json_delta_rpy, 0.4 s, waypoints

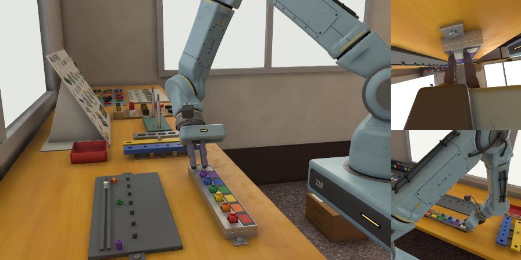R 452 -120 35, 1 64 -77, -100 0 0, 13. Base. Camera 626 693 321, -20 -95 -24, -98 21 -1

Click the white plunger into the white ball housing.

{"arm": {"position": {"x": 0.0, "y": -1.2, "z": 27.5}, "rotation": {"roll": 5.4, "pitch": 0.3, "yaw": 0.0}, "grip": 0.13}, "base": {"forward": 0.0, "left": -0.1, "turn_left": 0.0}}
